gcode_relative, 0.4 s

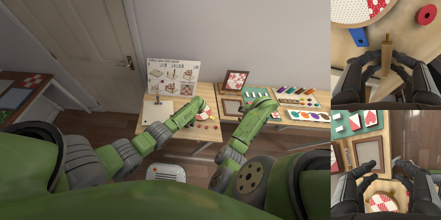R 511 -488 980, 32 -22 -92, -94 4 -34, 41, tips 19 -29 146, 18 28 146, -18 29 146, -18 -29 147. L 462 -117 868, -6 12 -99, -89 -45 0, 19, tips 18 18 145, 18 -16 145, -18 -17 145, -18 17 145. Base. Camera 101 4 1653, 51 5 -86, 10 -99 0

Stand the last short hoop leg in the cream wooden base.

T1 G91 G1 X0.0 Y0.0 Z0.0 A0.0 B0.0 C0.0 S41.5
T2 G91 G1 X-0.1 Y-0.2 Z8.9 A0.0 B0.0 C0.0 S0.1
T2 M100 (thumb) 0.0 -23.7 -16.6
T2 M100 (index) 0.0 28.5 -25.2
T2 M100 (middle) 0.0 28.3 -25.9
T2 M100 (ring) 0.0 -28.7 -26.7
